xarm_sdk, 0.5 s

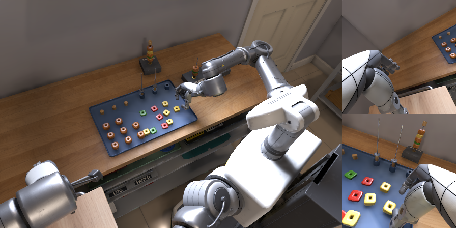R 500 -98 52, 9 33 -94, 96 -27 0, 20, tips 16 25 123, 17 76 124, 7 47 80, -11 44 71. L 359 505 324, 0 0 -100, -100 0 0, 104, tips 9 10 133, 25 -112 135, 6 -113 135, -11 -113 131. Camera 33 485 967, 39 -45 -80, -69 -72 6
right.set_servo_cartesian([499.7, -97.5, 52.4, 179.9, -20.2, 74.4])
right.set_gripper_position(163)
right.move_thumb(15.5, 25.4, 122.5)
right.move_index(17.1, 76.0, 123.8)
right.move_middle(6.9, 46.8, 79.7)
right.move_ring(-10.7, 43.8, 70.9)
left.set_servo_cartesian([359.4, 505.1, 323.6, 179.9, -0.1, -90.0])
left.set_gripper_position(850)
left.move_thumb(8.8, 10.0, 133.1)
left.move_index(24.9, -112.5, 134.8)
left.move_middle(6.5, -112.6, 135.3)
left.move_ring(-11.3, -113.3, 131.3)

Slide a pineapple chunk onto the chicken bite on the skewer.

right.set_servo_cartesian([501.2, -89.8, 29.9, 180.0, -20.2, 74.1])
right.set_gripper_position(164)
right.move_thumb(15.4, 25.6, 122.5)
right.move_index(16.8, 76.0, 123.8)
right.move_middle(6.9, 47.4, 79.1)
right.move_ring(-10.6, 43.8, 71.0)
left.set_servo_cartesian([359.5, 504.9, 323.6, 180.0, 0.0, -90.0])
